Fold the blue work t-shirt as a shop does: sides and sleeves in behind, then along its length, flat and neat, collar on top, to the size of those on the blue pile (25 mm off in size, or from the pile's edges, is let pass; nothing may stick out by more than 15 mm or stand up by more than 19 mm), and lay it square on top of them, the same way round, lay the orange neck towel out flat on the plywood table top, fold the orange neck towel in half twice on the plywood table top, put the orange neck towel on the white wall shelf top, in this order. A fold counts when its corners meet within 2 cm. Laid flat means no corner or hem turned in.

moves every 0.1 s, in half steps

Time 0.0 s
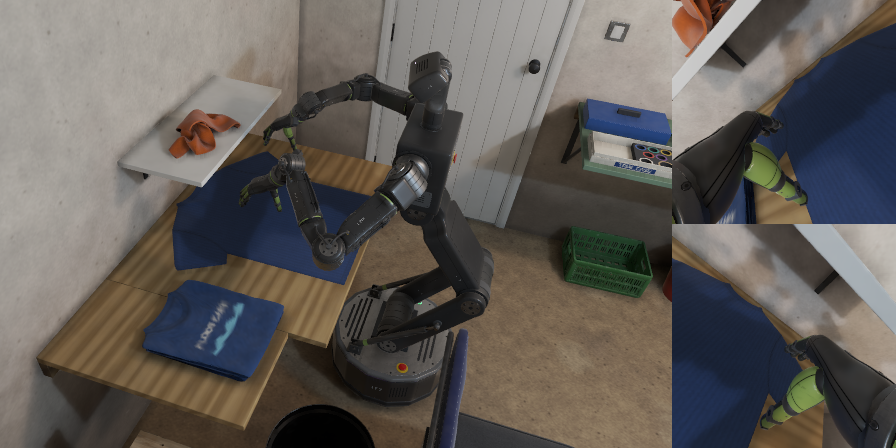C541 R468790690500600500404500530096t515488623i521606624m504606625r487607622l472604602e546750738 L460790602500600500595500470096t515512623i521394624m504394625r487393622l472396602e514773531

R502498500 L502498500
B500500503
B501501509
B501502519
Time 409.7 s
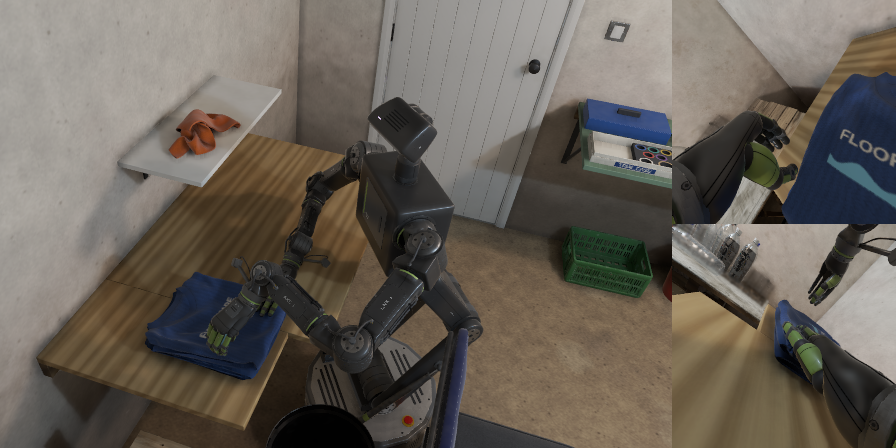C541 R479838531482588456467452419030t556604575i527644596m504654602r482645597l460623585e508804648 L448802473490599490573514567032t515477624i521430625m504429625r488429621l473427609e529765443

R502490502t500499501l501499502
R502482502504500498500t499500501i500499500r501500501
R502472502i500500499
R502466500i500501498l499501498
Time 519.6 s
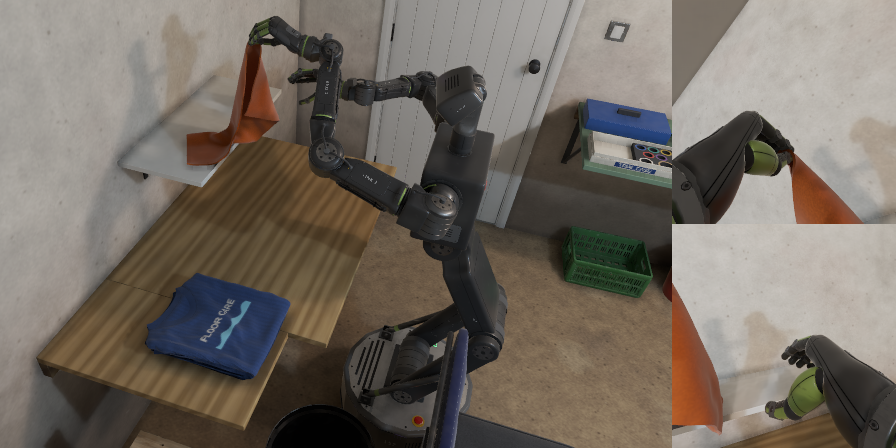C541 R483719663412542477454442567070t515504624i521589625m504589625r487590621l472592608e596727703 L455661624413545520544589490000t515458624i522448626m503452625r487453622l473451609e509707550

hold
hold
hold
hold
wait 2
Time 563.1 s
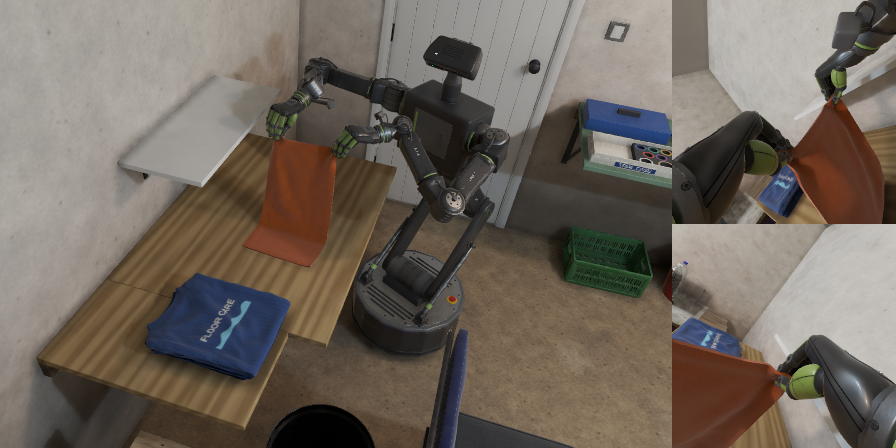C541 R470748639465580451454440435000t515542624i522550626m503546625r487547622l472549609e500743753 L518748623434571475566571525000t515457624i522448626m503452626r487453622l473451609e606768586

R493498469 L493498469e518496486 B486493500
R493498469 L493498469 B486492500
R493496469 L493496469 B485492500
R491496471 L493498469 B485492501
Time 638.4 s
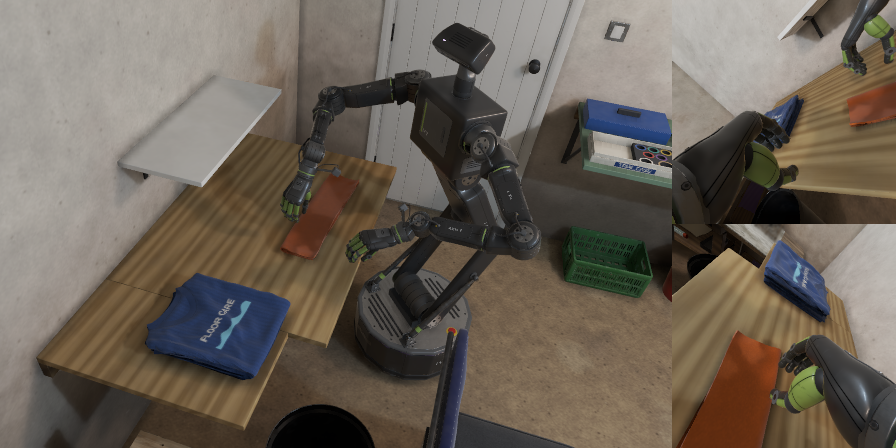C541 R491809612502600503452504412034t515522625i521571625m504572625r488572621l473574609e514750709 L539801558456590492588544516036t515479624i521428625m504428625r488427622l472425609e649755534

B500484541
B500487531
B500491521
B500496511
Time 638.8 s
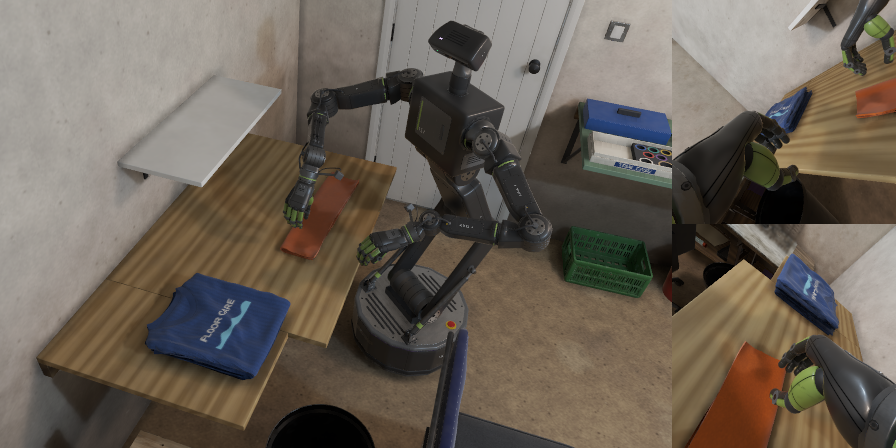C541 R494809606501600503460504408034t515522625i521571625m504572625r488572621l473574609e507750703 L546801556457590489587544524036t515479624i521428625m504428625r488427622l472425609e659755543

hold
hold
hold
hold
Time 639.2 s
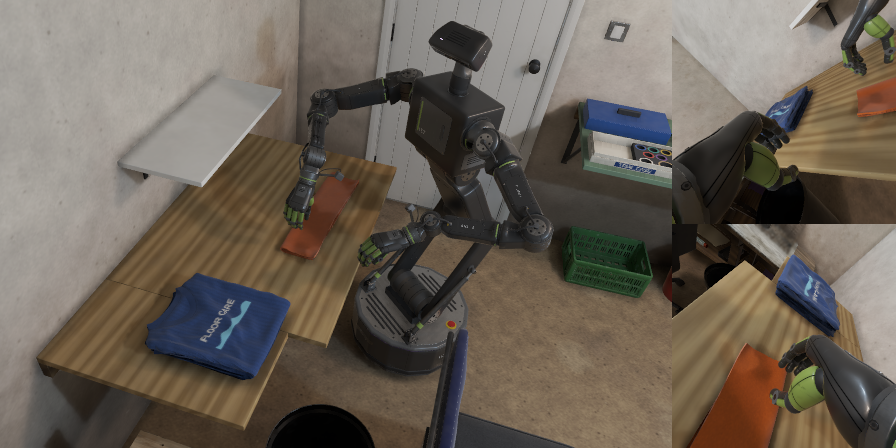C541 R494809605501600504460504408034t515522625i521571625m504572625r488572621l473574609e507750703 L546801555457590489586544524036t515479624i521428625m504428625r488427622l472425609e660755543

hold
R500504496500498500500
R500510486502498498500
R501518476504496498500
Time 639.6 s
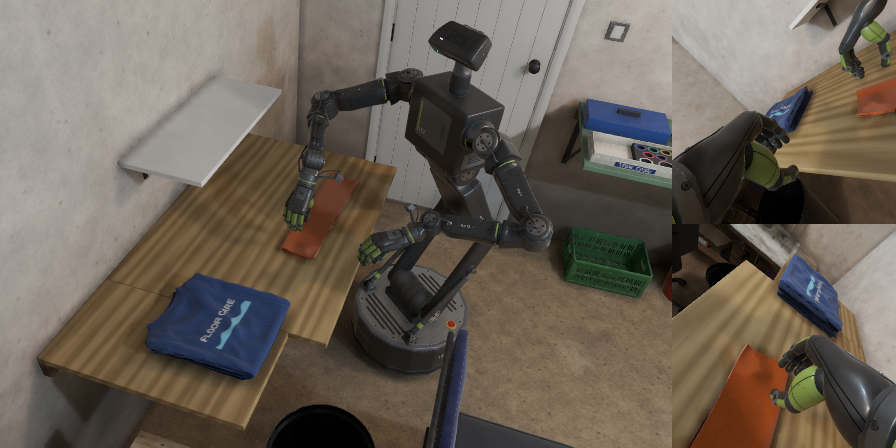C541 R494811603502600505461505408034t515522625i521571625m504572625r488572621l473574609e507751701 L546801556457590489586544524036t515479624i521428625m504428625r488427622l472425609e660755543

R499524470504494498500
R501528470504494498500
R499530472504494498500
R499532474504496498500
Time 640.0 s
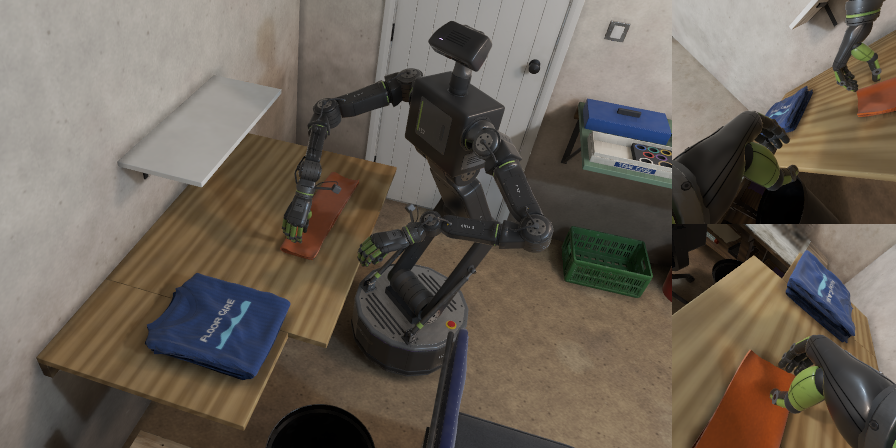C541 R494818596503600509465509407034t515522625i521571625m504572625r488572621l473574609e510753691 L546801556457590489586544524036t515479624i521428625m504428625r488427622l472425609e660755543

R500534478504496498500
R500536482506496499500
R500534484506498499500
R501528488504498498500
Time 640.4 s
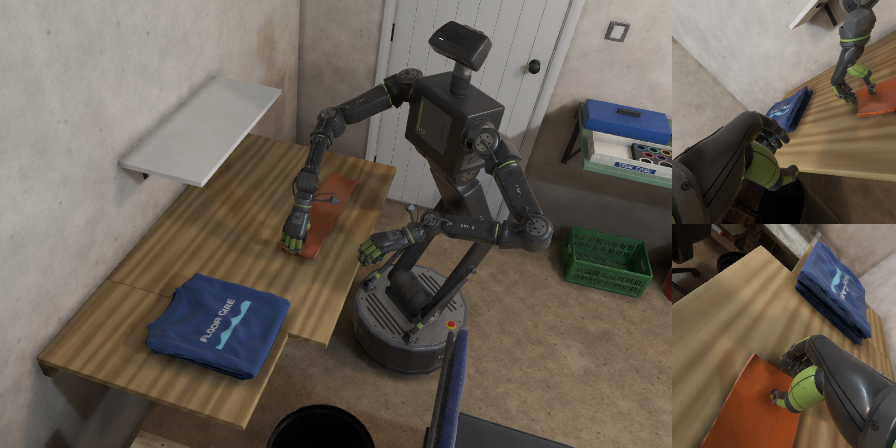C541 R494826592505599513468514406034t515522625i521571625m504572625r488572621l473574609e514757682 L546801556457590489586544524036t515479624i521428625m504428625r488427622l472425609e660755543

R501520494
R500508498
hold
R502498502
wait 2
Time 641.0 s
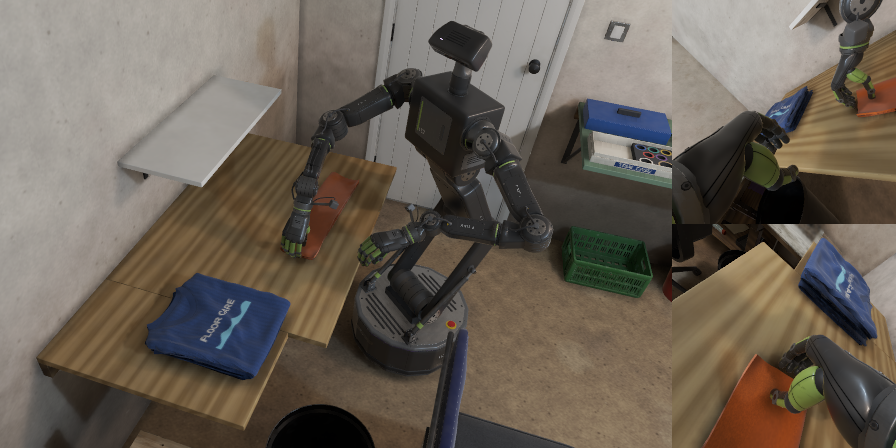C541 R494828591505599514468514406034t515522625i521571625m504572625r488572621l473574609e516758680 L546801556457590489586544524036t515479624i521428625m504428625r488427622l472425609e660755543

R502500504
R502504504
R502504504
R502504504
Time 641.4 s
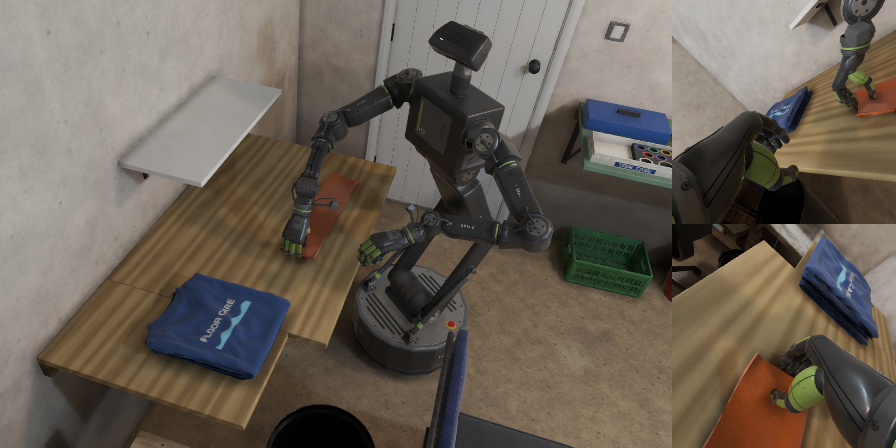C541 R494829591505599513468514406034t515522625i521571625m504572625r488572621l473574609e516759680 L546801556457590489586544524036t515479624i521428625m504428625r488427622l472425609e660755543

R502504504
R502504504
R502504504
R502504504
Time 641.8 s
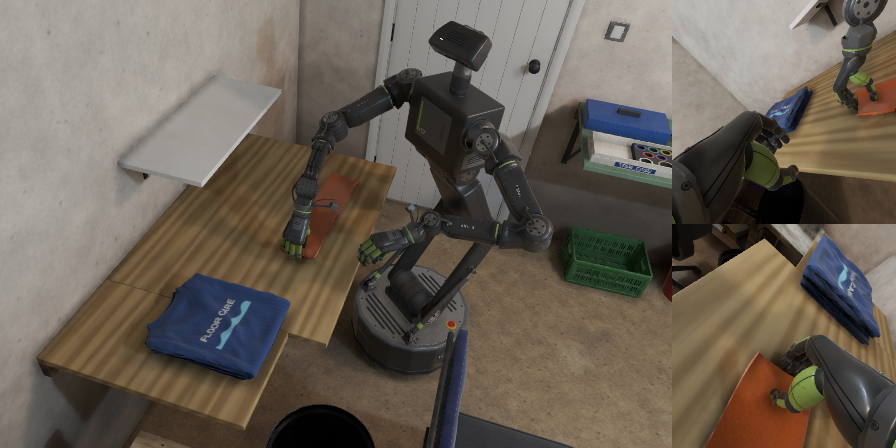C541 R494830591505599513468514406034t515522625i521571625m504572625r488572621l473574609e516760680 L546801556457590489586544524036t515479624i521428625m504428625r488427622l472425609e660755543

R502506504
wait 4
Ri501502500
Rt500501499
Ri501502501
hold
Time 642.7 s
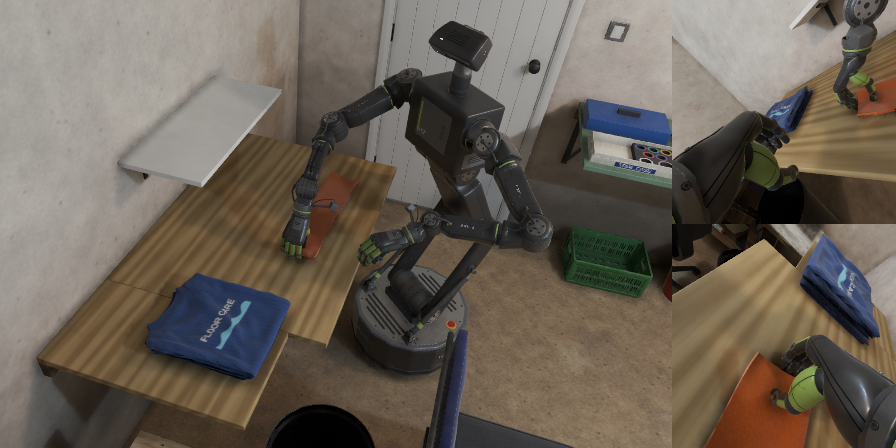C541 R493830591505599513468514406034t515522624i521570625m504571625r488572621l473574609e516760680 L546801556457590489586544524036t515479624i521428625m504428625r488427622l472425609e660755543

Rt500501500
Rt500504500i500496500m500495500r500496500l500495500
R503506508500500500500i500495500
R505506511m500495500r500496500l500495500
R505504513500500500500t500503500i500495500m500495500r500496500l500495500
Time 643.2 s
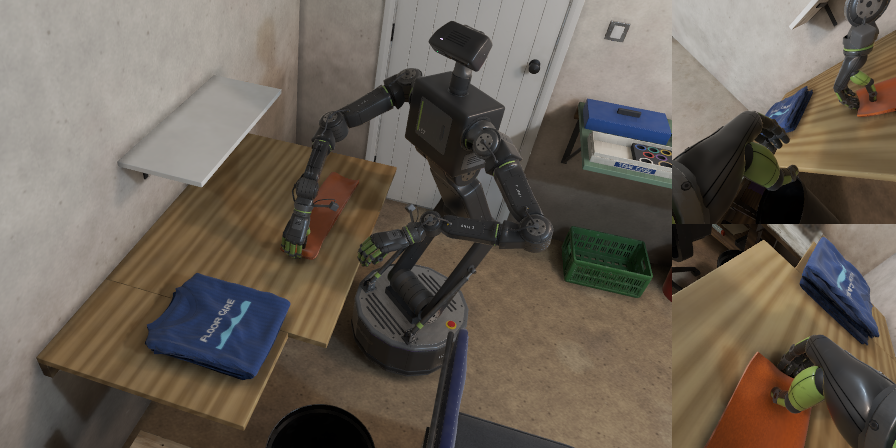C541 R494831591504599512468513406027t515525624i521567625m504567625r488569621l472569609e516760681 L546801556457590489586544524036t515479624i521428625m504428625r488427622l472425609e660755543

R505504513t500503500i500495500m500495500r500496500l500495500
R503504512502500500500t500503500i500495500m500495500r500496500l500495500
R503504512504500498500t500503501i500495500m500495500r500496500l500495500
R503504512506500499500t500503501i500495500m500495500r500496500l500495500
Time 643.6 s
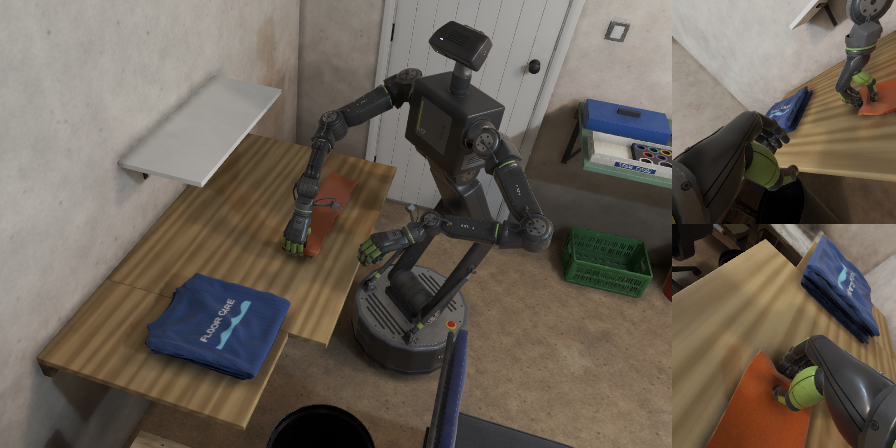C541 R494831593505599513468514406017t515529624i521562625m504561625r488564621l472563609e515760682 L546801556457590489586544524036t515479624i521428625m504428625r488427622l472425609e660755543

R503504510506500499500t500503501i500495500m500495500r500496500l500494500
R503504510506500499500t500505500i500494500m500494500r500496500l500494500
R503504510506500499500t500506500i500493500m500494500r500496500l500494500
R503506510506500497500t501506499i500492499m500493499r500496500l500494500
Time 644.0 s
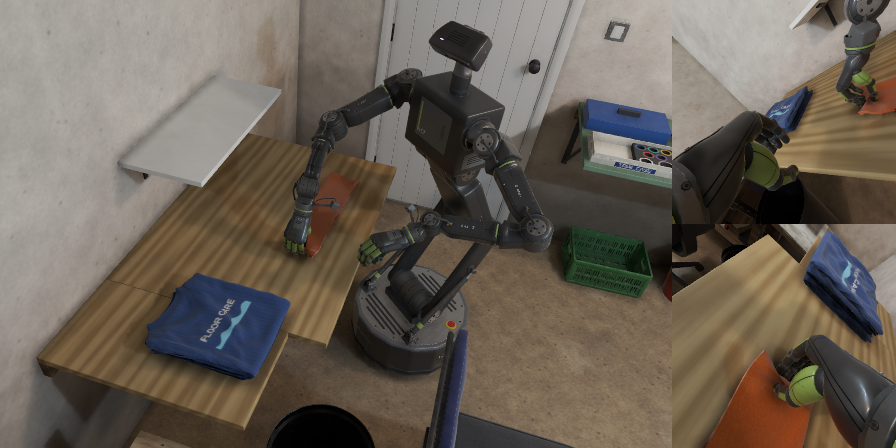C541 R495831594505598517468517407011t514532625i521557627m504557627r488559621l472556609e516759681 L546801556457590489586544524036t515479624i521428625m504428625r488427622l472425609e660755543

R501506510506500497500t501501499i500491498m500492498r500496500l501494500
R501506510506500499500t501501499i500495498m500494498r500496500l501495500
R501504508506500499500t502521494i498488496m501493497r500491500
Rt505538484i498481491m501490494r500492500
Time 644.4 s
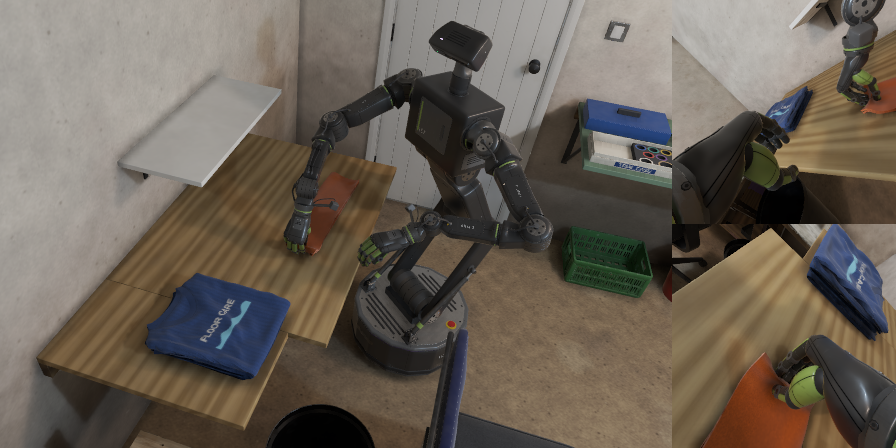C541 R495831594507598521469522408008t514530625i522553626m504554626r488553622l473549610e516759679 L546801556457590489586544524036t515479624i521428625m504428625r488427622l472425609e660755543

R501504506t507548474i497475487m501487492
Rt508545474i499474486m501486491
Rm501485492
hold
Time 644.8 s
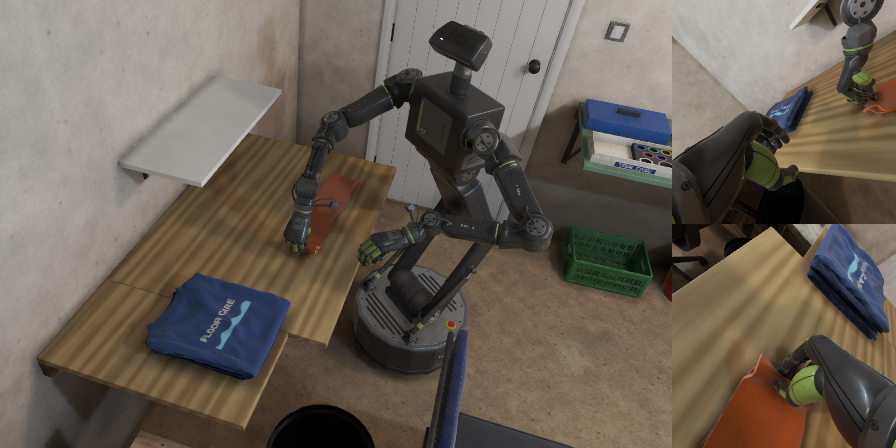C541 R495831595507598521469522408003t514536624i521552626m507555626r487549622l473549610e516759679 L546801556457590489586544524036t515479624i521428625m504428625r488427622l472425609e660755543

Rt507543475
R501506506t507544475
Ri498474486m501484492
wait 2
R501496506m502483492
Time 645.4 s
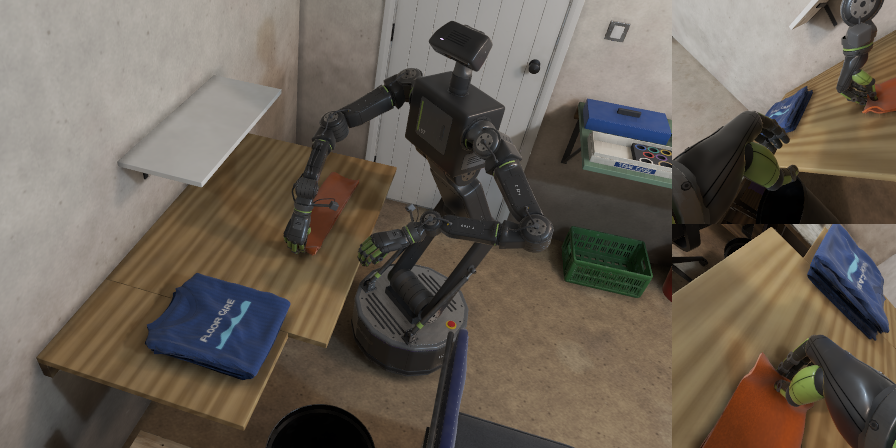C541 R495831594507598521469522408003t514536624i521553626m503555626r487549622l473549610e516759679 L546801556457590489586544524036t515479624i521428625m504428625r488427622l472425609e660755543

R503494510
R504488515i497473486
R506480515
R506472517498500500500
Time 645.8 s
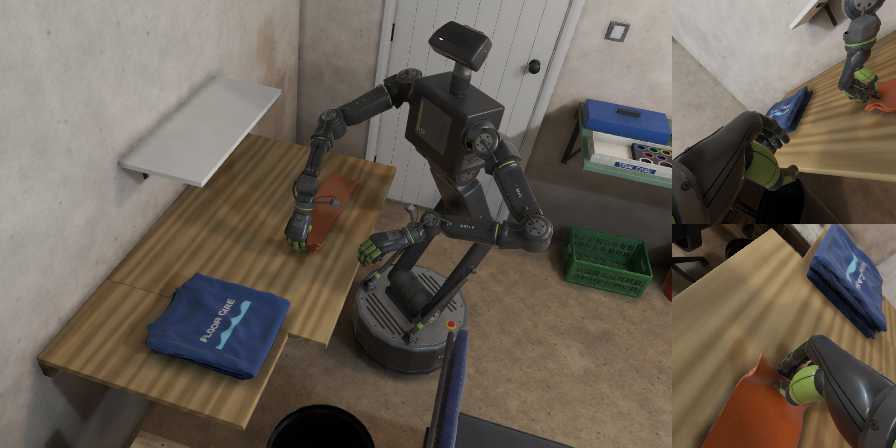C541 R496829597507597521469522408003t515537624i522553626m506556627r487548622l473549610e515758682 L546801556457590489586544524036t515479624i521428625m504428625r488427622l472425609e660755543

R506470517i496472486
R506466521498500502500
R509464525498500502500t507544474m499482490
R511464529498502500500
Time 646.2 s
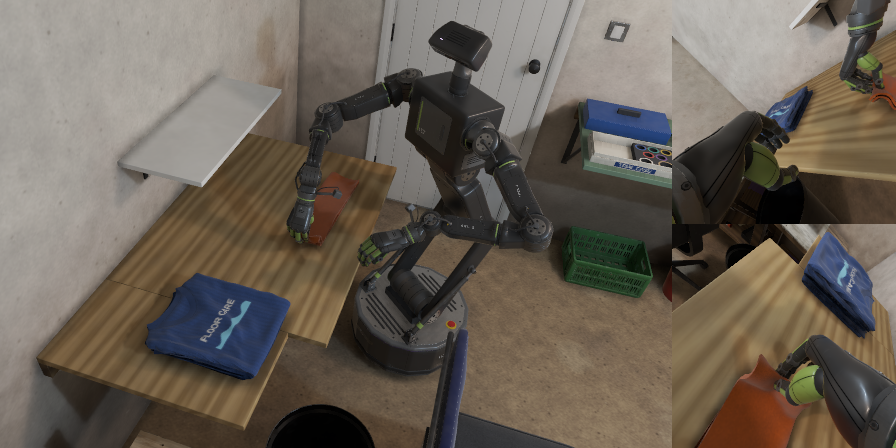C541 R497822601506598519469520407003t515536624i522552626m506555627r487548622l473549610e511755689 L546801556457590489586544524036t515479624i521428625m504428625r488427622l472425609e660755543

R511466529496502500500
R506476519
R503490508
hold
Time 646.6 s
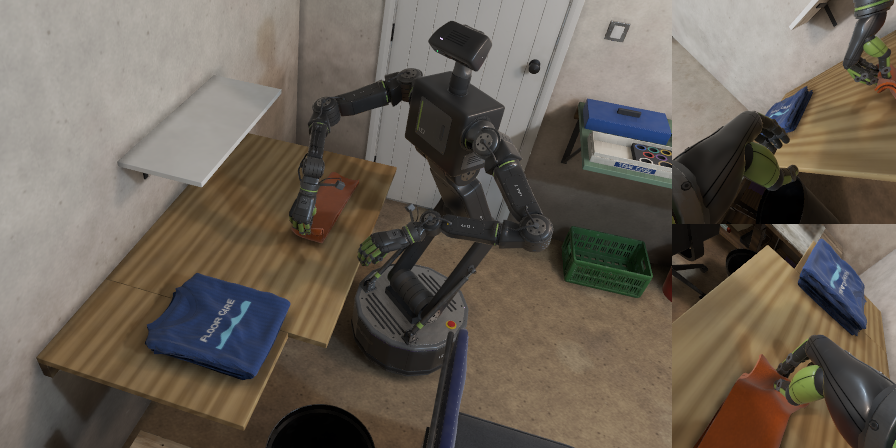C541 R498817604506598518468519407002t515536624i522552626m508555627r487548622l473549610e509754694 L546801556457590489586544524036t515479624i521428625m504428625r488427622l472425609e660755543

hold
R504484515
R509468529498500502500
R512460536496500502500e487478543
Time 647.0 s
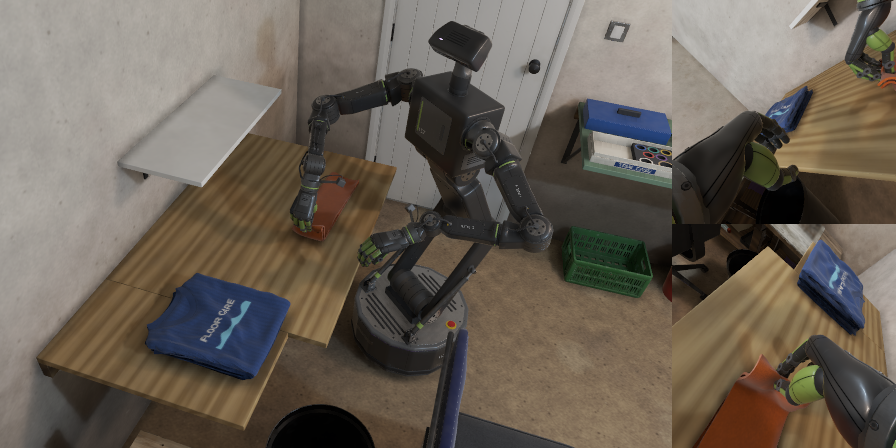C541 R499815607506598517468518407002t515536624i522552626m508555627r487548622l473549610e508752698 L546801555457590489586544524036t515479624i521428625m504428625r488427622l472425609e660755543

R514462536494500501500
R512464534494500501500
R512464536496500502500
R512464536496500502500
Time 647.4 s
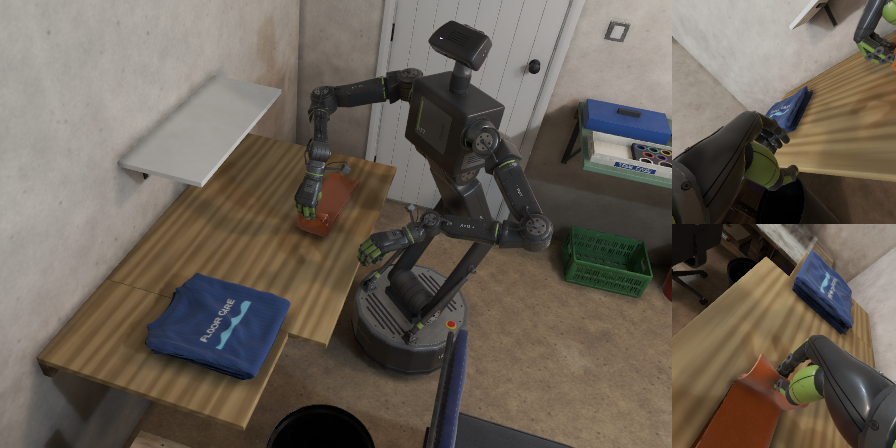C541 R502807614504599513467514407002t515537624i522552626m508555627r487548622l473549610e506749708 L546801556457590489586544524036t515479624i521428625m504428625r488427622l472425609e660755543

R512464536496502502500
R512464536496500502500
R512466536494500501500
R514466536494500501500
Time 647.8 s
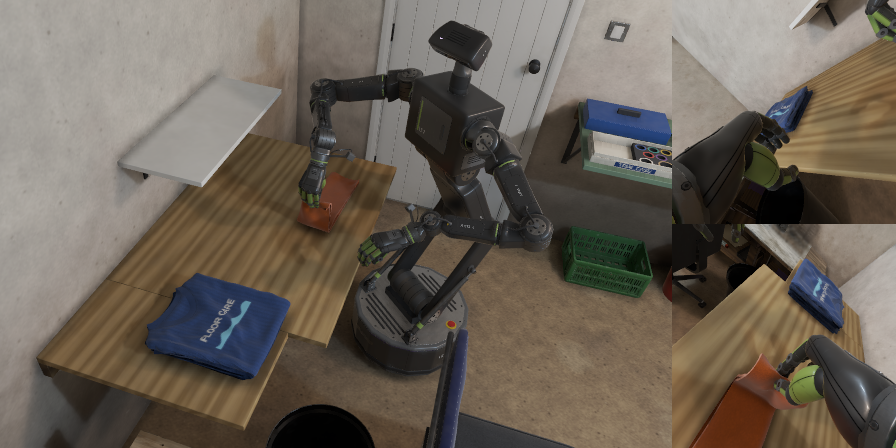C541 R505800621503600509467509406002t515537624i522552626m508555627r487548622l473549610e506746717 L546801556457590489586544524036t515479624i521428625m504428625r488427622l472425609e660755543

R514464536494500501500
R512464536494500501500
R512466538494502501500
R514468538494502501500
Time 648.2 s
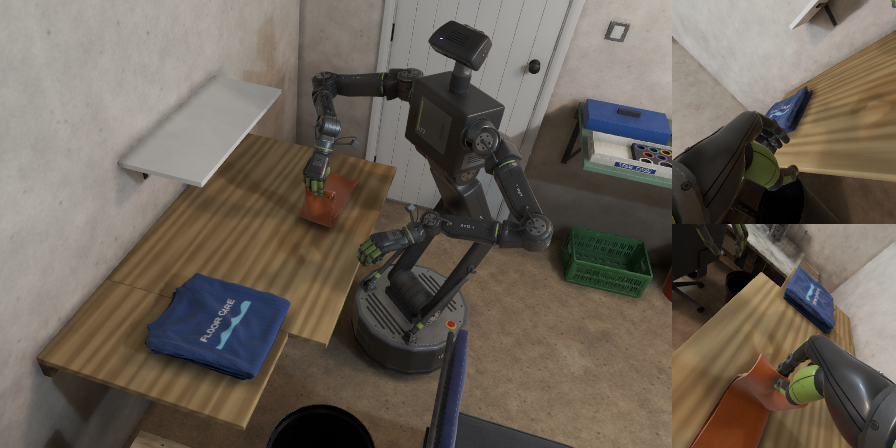C541 R507793628502600504466504406002t515537624i522553626m509555627r487548622l473549610e507744726 L546801556457590489586544524036t515479624i521428625m504428625r488427622l472425609e660755543

R514470538494500501500
R514474538494500501500
R514476536494500503500e509484543
R514482534492500503500
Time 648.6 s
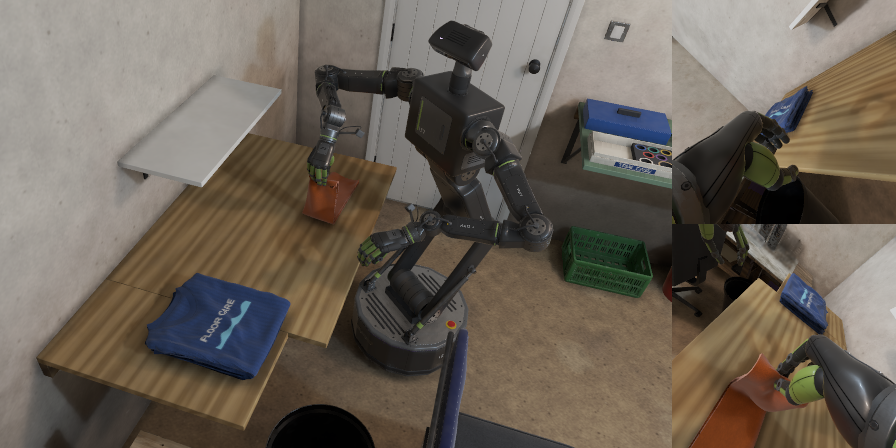C541 R510787636500600499465499406002t515537624i522553626m509555627r487548622l473549610e509741736 L546801556457590489586544524036t515479624i521428625m504428625r488427622l472425609e660755543

R513484532492500501500
R511486527494500501500i496472485
R510490523496502502500
R506492519496502502500
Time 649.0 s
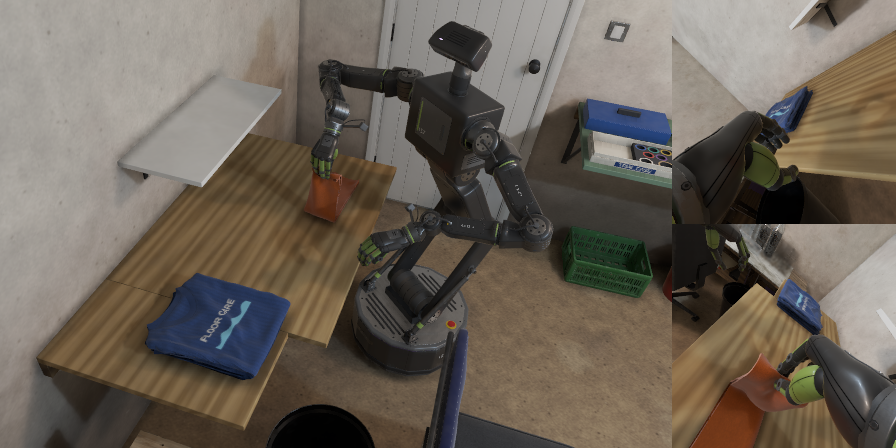C541 R512785641498600494465494407002t515537624i522553626m509555627r487548622l473549610e512740744 L546801556457590489586544524036t515479624i521428625m504428625r488427622l472425609e660755543

R506494515
hold
hold
hold
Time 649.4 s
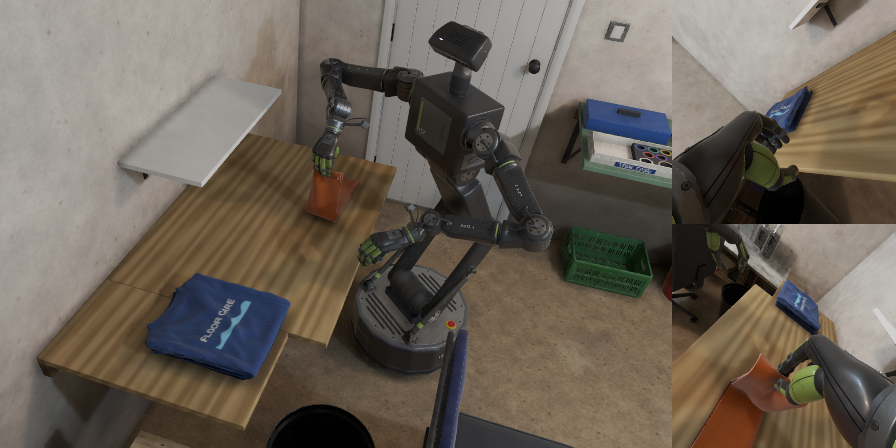C541 R513784643498600493464492407002t515537624i522553626m509555627r487548622l473549610e513740746 L546801556457590489586544524036t515479624i521428625m504428625r488427622l472425609e660755543

hold
hold
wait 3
R502498502498500502500
R500498502
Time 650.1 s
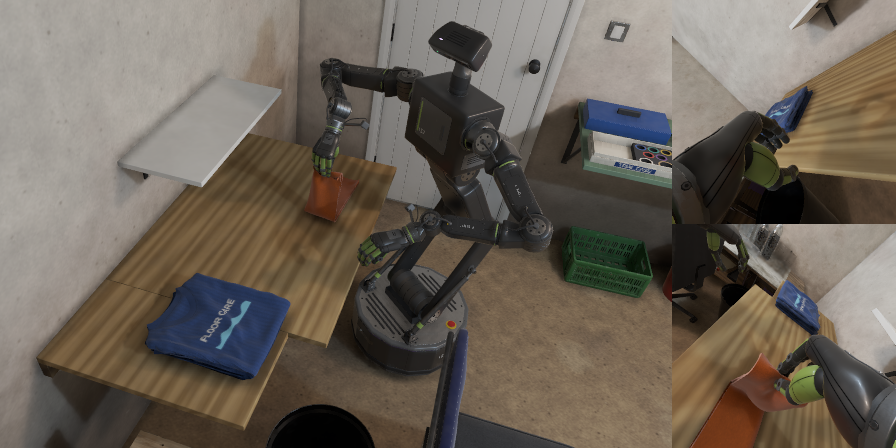C541 R513784643497600492464492407002t515537624i522553626m509555627r487548622l473549610e513740746 L546801556457590489587544524036t515479624i521428625m504428625r488427622l472425609e660755543

R500498500 B499499500
R498498498 B498499501
R498498498 B497498501
R498498498 B497498501
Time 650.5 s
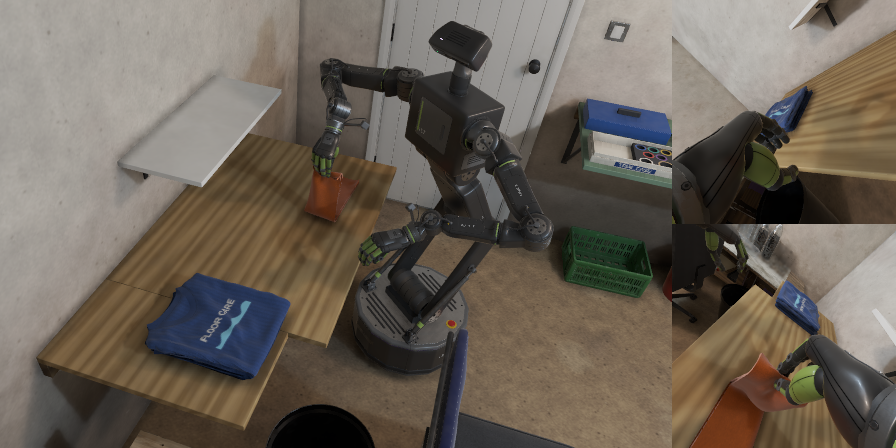C541 R513784643497600492465492407002t515537624i522553626m509555627r487548622l473549610e513740746 L547801557457590489586544524036t515479624i521428625m504428625r488427622l472425609e660755544

R498498496 B496497501
R495498493 B495497502
R495498491 B495496502
R495496491500502500500 B494495502
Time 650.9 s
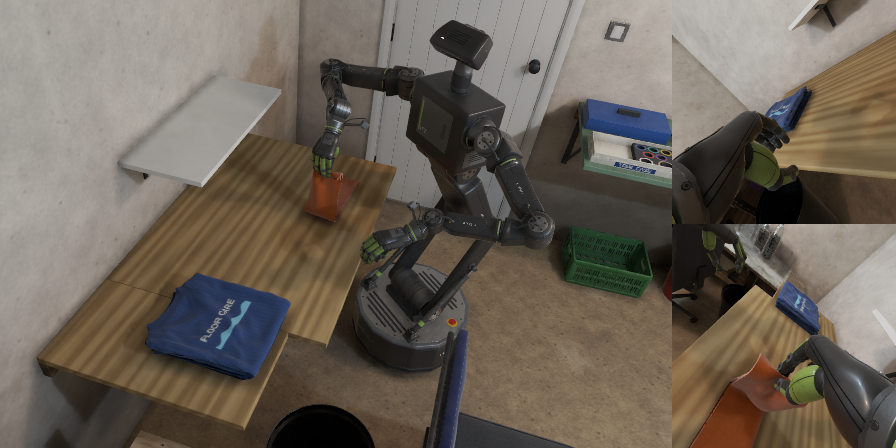C541 R513784643497600492465492407002t515537624i522553626m509555627r487548622l473549610e513740746 L548801558457590488586544524036t515479624i521428625m504428625r488427622l472425609e662755547

R493498491 B493495502
R493498489 B493495503
R493498487 B492494503
R492498485 B491493503
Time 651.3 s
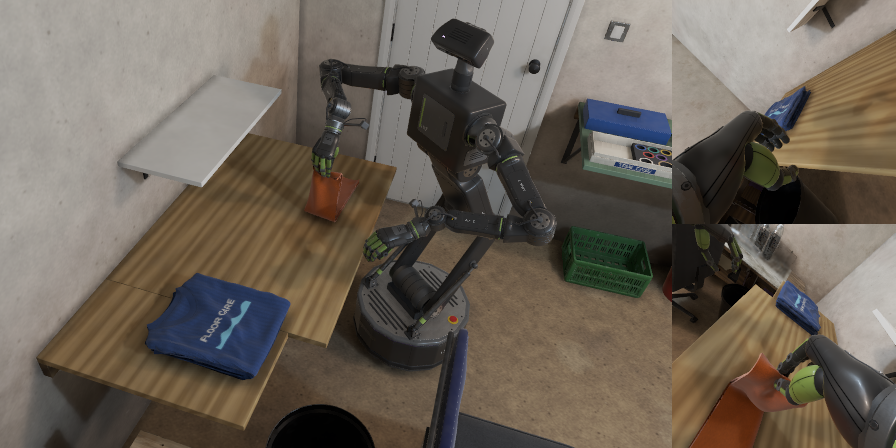C541 R513784643497600492465492407002t515537624i522553626m509555627r487548622l473549610e512741746 L551801562457590488586544525036t515479624i521428625m504428625r488427622l472425609e664755550

R489498487500502500500 B491493503
R491498487 B490493504
R490498485 B489493504
R490498483498502500500 B489492504
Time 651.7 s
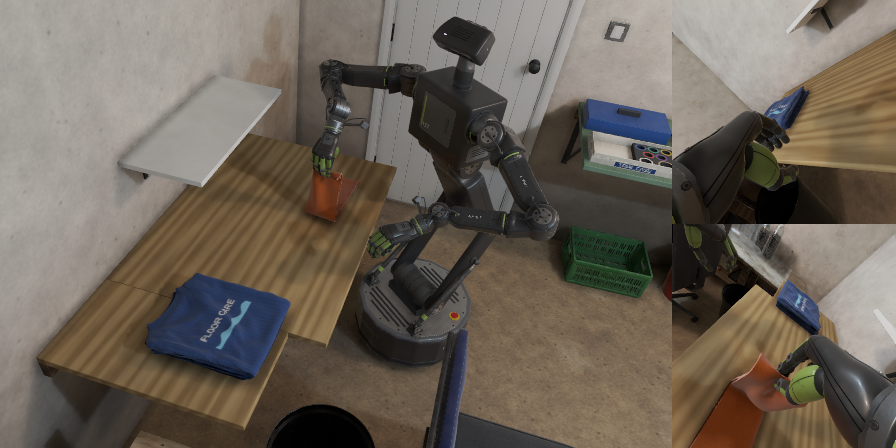C541 R513784643497600492465492407002t515537624i522553626m509555627r487548622l473549610e513741746 L554801566458590488586544526036t515479624i521428625m504428625r488427622l472425609e668755556

R488498481 B489492504
R486498480500502500500 B488492504
R488498481 B488491504
R488498481500502502500 B488490505
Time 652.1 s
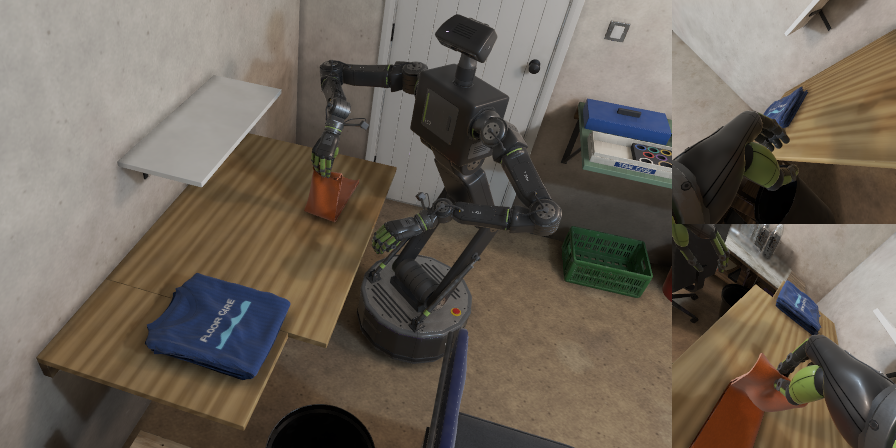C541 R513784643498600492465492407002t515537624i522553626m509555627r487548622l473549610e513742746 L558801571458590487585544527036t515479624i521428625m504428625r488427622l472425609e672755562

R486498480 B487491505
R484498480500502500500 B487491505
R488496479500502500500 B487490505
R486498478 B486490505
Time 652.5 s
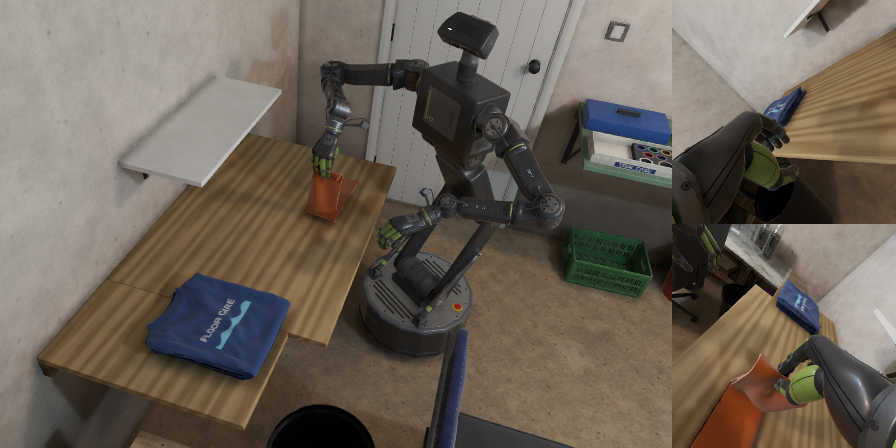C541 R513784642497600493465492407002t515537624i522553626m509555627r487548622l473549610e513742746 L562801576458590486585544529036t515479624i521428625m504428625r488427622l472425609e676755569

R484498478498502502500e496494477 B486490505
R486498478 B486490505
R486496478498502500500 B486490505
R484500478500504500500 B486490505
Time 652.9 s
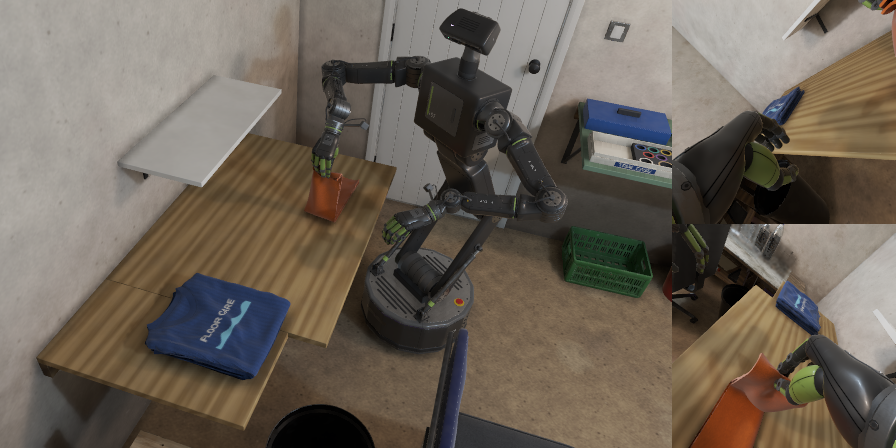C541 R513784642497600492465492407002t515537624i522553626m509555627r487548622l473549610e515741746 L567801583458590486585544530036t515479624i521428625m504428625r488427622l472425609e681755577

R485498476 B486489505
R485498476500502500500 B486489505
R486496478 B486490505
R486496480 B486490505
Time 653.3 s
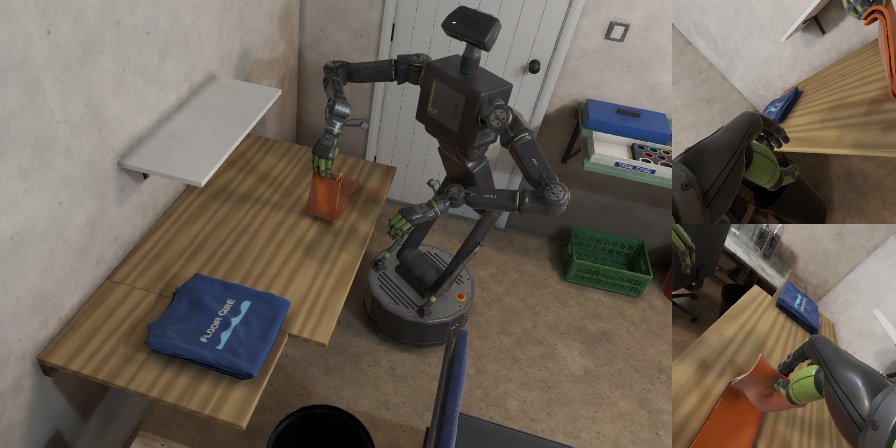C541 R513784642497600492465492407002t515537624i522553626m509555627r487548622l473549610e516741746 L571801589458590485584544531036t515479624i521428625m504428625r488427622l472425609e685755585

R486498478500502500500 B486490505
R486498478 B487490505
R486498480498502502500 B487491505
R486498480498502502500 B487491505
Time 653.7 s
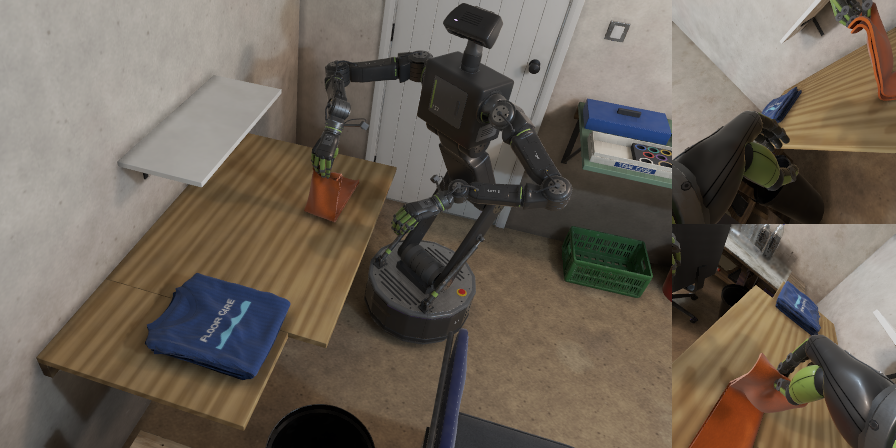C541 R513784642497600492465491407002t515537624i522553626m509555627r487548622l473549610e518742746 L575801594459590484584544532036t515479624i521428625m504428625r488427622l472425609e689755593

R486500480500502500500 B487491504
R488498481500502500500 B488491504
R488498483 B488491504
R488496483 B489491504
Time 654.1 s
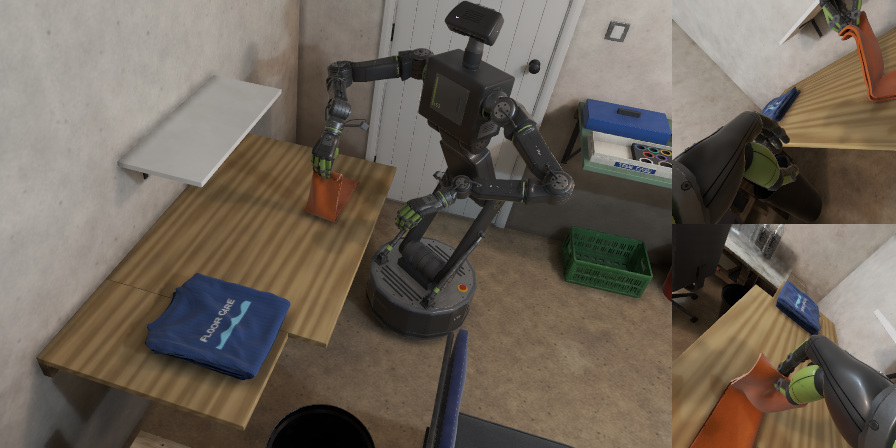C541 R513784642497600492465492407002t515537624i522553626m509555627r487548622l473549610e520742746 L579801600459590484583544533036t515479624i521428625m504428625r488427622l472425609e693755600

R488496485500502500500 B489492504
R488498485 B490493504
R490498485498502500500 B490493504
R492498485 B490493504
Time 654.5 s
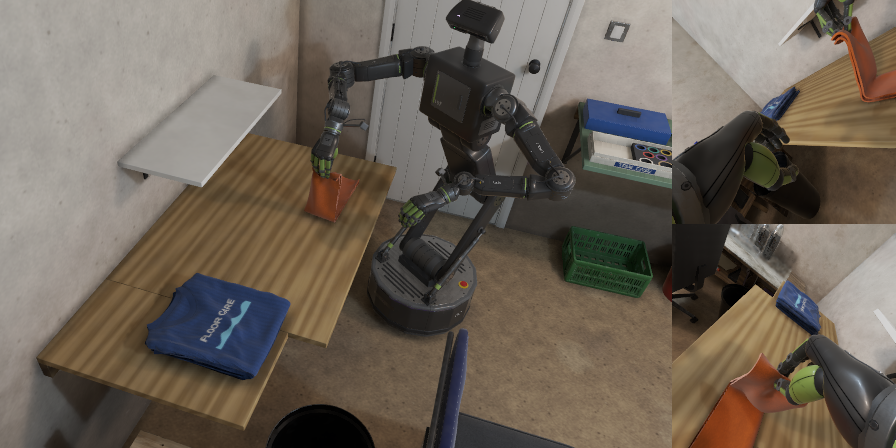C541 R513784642498600492465492407002t515537624i522553626m509555627r487548622l473549610e523742746 L582801604459590483583544534036t515479624i521428625m504428625r488427622l472425609e696755606

R491498487500502502500 B491493503
R491496489 B492494503
R491496489 B493495503
R493498489 B493495502
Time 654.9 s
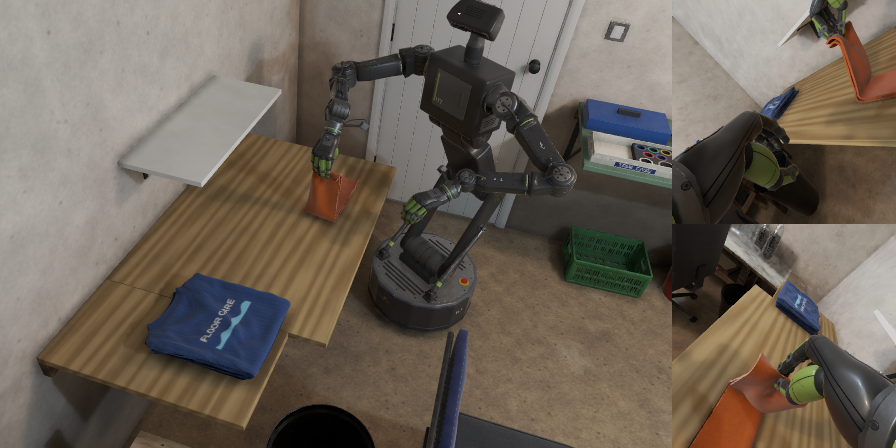C541 R513784641497600492465492407002t515537624i522553626m509555627r487548622l473549610e525742745 L584801608459590483583544535036t515479624i521428625m504428625r488427622l472425609e698755611

R495498491 B493495502
R494498495498502500500 B494496502
R494496495 B495497502
R494498495 B496497501
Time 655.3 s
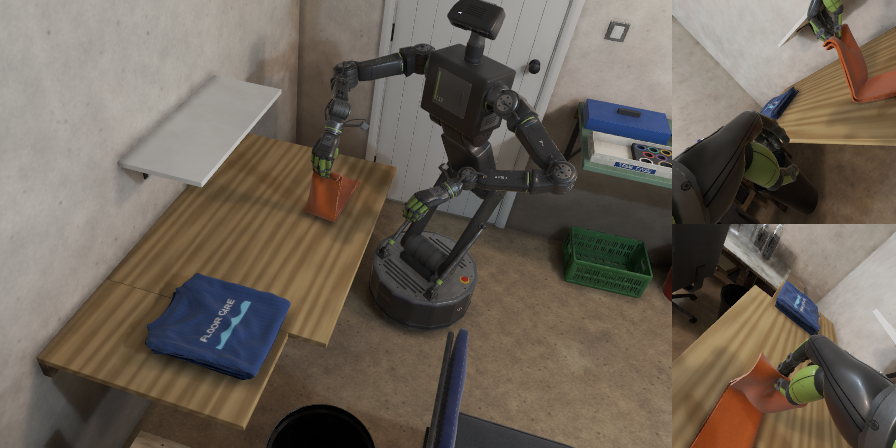C541 R513784642497600492465491407002t515537624i522553626m509555627r487548622l473549610e526742745 L586801611459590483582544536036t515479624i521428625m504428625r488427622l472425609e700755614

R496498496 B497497501
R498498498500500500500 B498498501
R498498500 B498499501
hold
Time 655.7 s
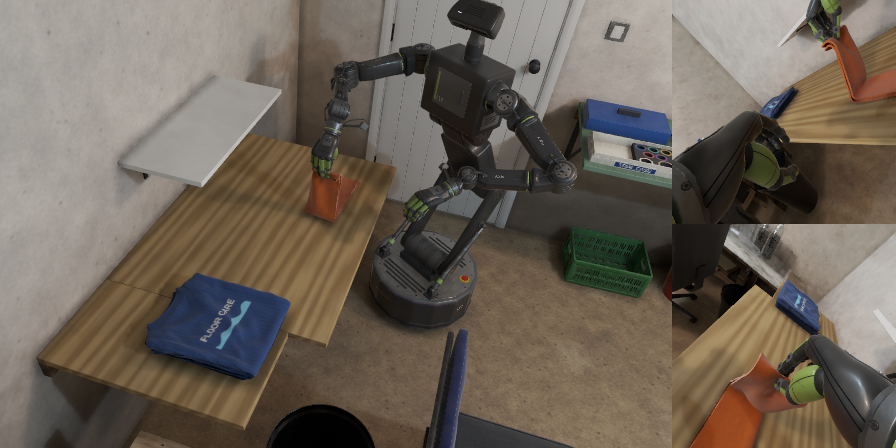C541 R513784642497600492465492407002t515537624i522553626m509555627r487548622l473549610e527742745 L586801612459590483582544536036t515479624i521428625m504428625r488427622l472425609e701755616

hold
hold
hold
hold
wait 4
